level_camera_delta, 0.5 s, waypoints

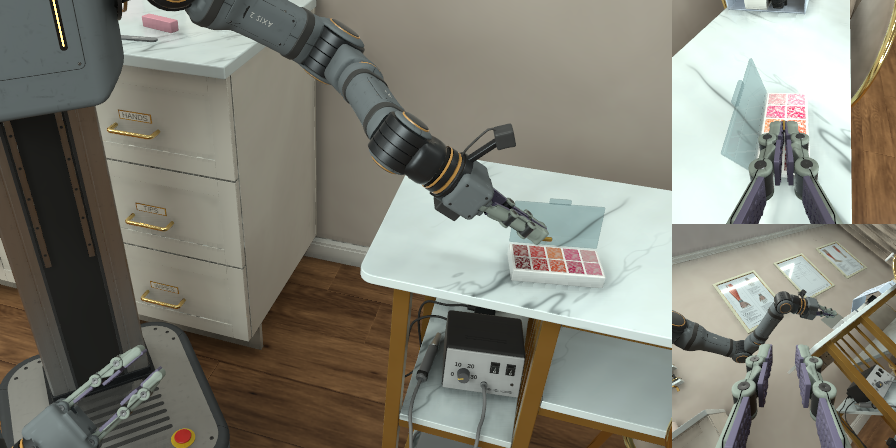R -231 600 569, 74 -51 43, 66 62 -41, 24. L 277 516 756, 84 55 -5, -6 1 -100, 2. Camera 881, 1 56 83, 100 -1 0

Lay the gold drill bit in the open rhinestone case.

R500500500 L506515498499501501498
